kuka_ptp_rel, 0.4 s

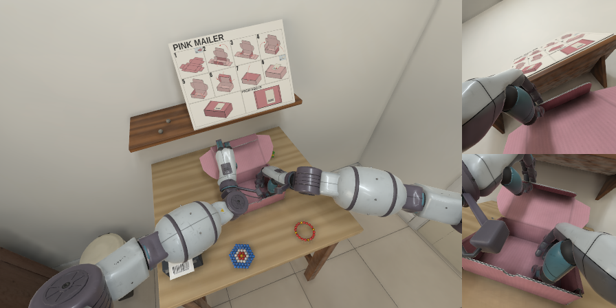R joints 75 47 -63 111 30 -54 73, 753 -96 804, 12 36 -93, 99 -2 12, 23, tips 24 39 152, 30 83 154, 6 82 152. L joints 102 32 -102 98 -42 -70 120, 896 2 959, 91 -16 -38, -38 -1 -92, 0, tips 22 -51 151, 30 -70 154, 6 -72 154. Torso joints 412. Base. Camera 293 122 1551, 68 -16 -71, -33 -94 -11

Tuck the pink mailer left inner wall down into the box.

R: PTP_REL {A1 0.01, A2 -0.02, A3 -0.01, A4 -0.07, A5 0.04, A6 0.04, A7 -0.03}
R: GRIP(30.3)
L: PTP_REL {A1 2.00, A2 1.94, A3 1.76, A4 5.12, A5 8.75, A6 1.20, A7 -5.64}
L: GRIP(1.2)
L: SET_thumb({thumb_x -0.1, thumb_y 4.3, thumb_z 0.4})
L: SET_index({index_x 0.0, index_y -6.8, index_z 2.0})
L: SET_middle({middle_x -0.1, middle_y -2.4, middle_z 1.0})
